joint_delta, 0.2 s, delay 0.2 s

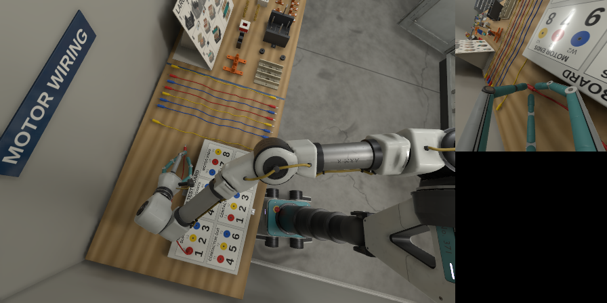R joints 80 0 -123 44 80 -102 -30, 658 -233 37, -15 -75 -64, 13 63 -77, 20, tips 0 -16 200, 14 8 199, -15 8 200. Torso joints 427. Base. Camera 565 -60 847, -10 -25 -96, -99 -7 12

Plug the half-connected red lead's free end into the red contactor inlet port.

R457461489375496517450501i501500501m500500500
